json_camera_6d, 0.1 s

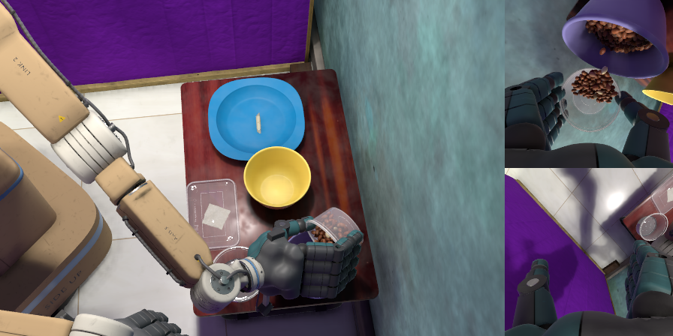R -176 333 949, 2 45 89, 63 -70 34, 156, tips 0 -96 181, 43 93 184, 14 93 184, -14 93 184, -43 93 184. L 148 145 1207, 80 -24 55, -59 -43 68, 98, tips 0 66 181, 43 -57 184, 14 -57 184, -14 -57 184, -43 -57 184. Camera 1582, -2 -45 -89
{"right": {"position": [-0.176, 0.333, 0.949], "rotation": [-0.773, -0.561, 0.296, 0.634, -0.696, 0.336], "gripper": 0.156, "thumb": [0.000, -0.096, 0.181], "index": [0.043, 0.093, 0.184], "middle": [0.014, 0.093, 0.184], "ring": [-0.014, 0.093, 0.184], "little": [-0.043, 0.093, 0.184]}, "left": {"position": [0.148, 0.145, 1.207], "rotation": [-0.068, 0.872, 0.485, -0.595, -0.426, 0.682], "gripper": 0.098, "thumb": [0.000, 0.066, 0.181], "index": [0.043, -0.057, 0.184], "middle": [0.014, -0.057, 0.184], "ring": [-0.014, -0.057, 0.184], "little": [-0.043, -0.057, 0.184]}}

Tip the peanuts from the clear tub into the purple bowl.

{"right": {"position": [-0.177, 0.333, 0.949], "rotation": [-0.773, -0.561, 0.296, 0.634, -0.696, 0.336], "gripper": 0.156, "thumb": [0.000, -0.096, 0.181], "index": [0.043, 0.093, 0.184], "middle": [0.014, 0.093, 0.184], "ring": [-0.014, 0.093, 0.184], "little": [-0.043, 0.093, 0.184]}, "left": {"position": [0.144, 0.146, 1.204], "rotation": [-0.024, 0.846, 0.532, -0.521, -0.464, 0.716], "gripper": 0.083, "thumb": [0.000, 0.060, 0.181], "index": [0.043, -0.055, 0.184], "middle": [0.014, -0.054, 0.184], "ring": [-0.014, -0.054, 0.184], "little": [-0.043, -0.055, 0.184]}}
